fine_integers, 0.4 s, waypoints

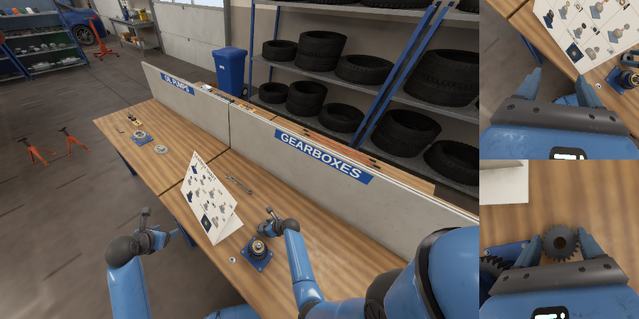R 488 -206 30, 44 31 -84, 59 -81 0, 70. L 429 219 276, 54 -19 -82, -33 -94 0, 68. Base. Camera 111 -13 947, 69 -11 -71, -16 -99 0
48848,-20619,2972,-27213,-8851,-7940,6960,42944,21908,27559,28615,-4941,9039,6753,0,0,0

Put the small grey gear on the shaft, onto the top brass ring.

48867,-20628,3244,-27223,-8848,-7943,5957,42939,21907,27562,28615,-4941,9039,6753,9,3,1
